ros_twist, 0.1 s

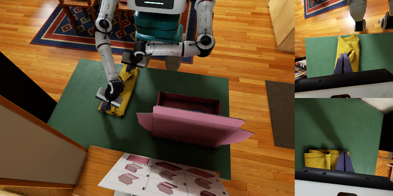R 636 -207 24, 10 -47 -88, -9 -88 46, 3. L 372 -124 67, -14 -42 -90, -18 90 -39, 3. Base. Camera 986 180 903, -46 -15 -87, -22 97 -5

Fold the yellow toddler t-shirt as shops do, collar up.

right_twist: {linear: {x: 0.000, y: 0.000, z: 0.000}, angular: {x: 0.00, y: 0.00, z: 0.00}}
right_gripper: {position: 0.000}
left_twist: {linear: {x: -0.002, y: -0.045, z: 0.028}, angular: {x: -0.02, y: 0.25, z: 0.56}}
left_gripper: {position: 0.001}
cmd_vel: {linear: {x: 0.000, y: 0.000}, angular: {z: 0.00}}
